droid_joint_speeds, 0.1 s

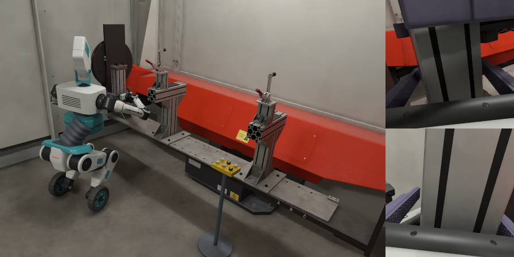R joints 60 28 -65 85 -38 31 -77, 549 100 223, 17 99 1, 99 -17 0, 128. L joints 47 47 -76 110 -55 -23 -68, 567 33 133, 76 -65 2, -65 -76 -1, 128. Torso joints 39. Base. Camera -1534 -1504 1043, 85 33 -41, 39 -92 7

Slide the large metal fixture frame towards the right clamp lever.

[0.03, 0.06, -0.11, 0.16, -0.11, -0.43, 0.14, 0.00, 0.02, -0.33, -0.40, 0.43, 0.66, -1.74, -0.90, 0.00, -0.002, 0.000, 0.000, 0.00]
